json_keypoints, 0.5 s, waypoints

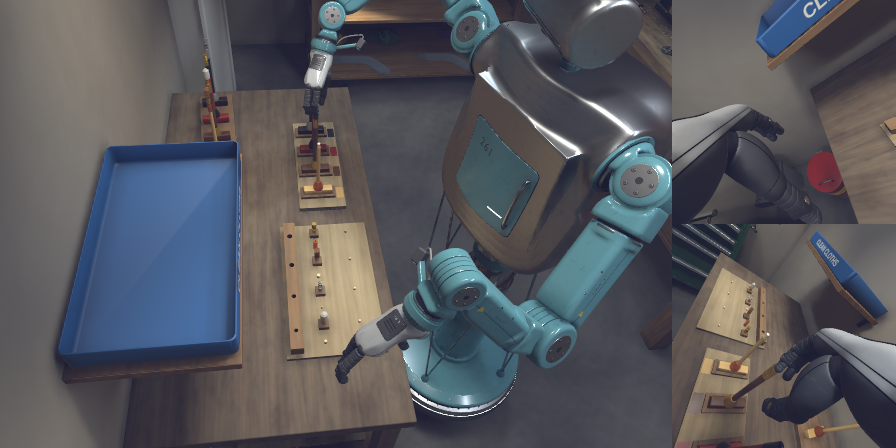R 321 -464 234, 2 2 -100, 75 66 3, 36, tips 15 22 124, 24 74 126, 7 72 125. L 535 249 293, 0 0 -100, -100 0 0, 96, tips 15 12 123, 21 -106 124, 4 -106 125. Base. Camera 782 552 1104, -30 -56 -77, -90 42 4
{"right": {"points": [318.1, -466.8, 353.6, 299.4, -482.3, 232.7, 342.0, -445.4, 234.5], "thumb": [15.2, 21.6, 124.4], "index": [23.9, 73.8, 125.8], "middle": [6.8, 72.0, 125.4]}, "left": {"points": [535.5, 248.9, 413.1, 477.5, 248.8, 293.1, 593.5, 248.8, 293.1], "thumb": [15.2, 12.0, 123.1], "index": [21.2, -105.7, 124.2], "middle": [4.1, -106.2, 125.3]}, "base": [0.0, 0.0, 0.000]}

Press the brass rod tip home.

{"right": {"points": [325.4, -455.3, 373.6, 302.6, -474.3, 253.6, 347.3, -435.4, 253.6], "thumb": [15.1, 21.6, 124.9], "index": [24.3, 76.4, 126.5], "middle": [6.8, 72.7, 125.4]}, "left": {"points": [536.7, 247.0, 412.8, 478.7, 247.0, 292.8, 594.7, 247.1, 292.8]}, "base": [0.7, 0.6, 0.001]}
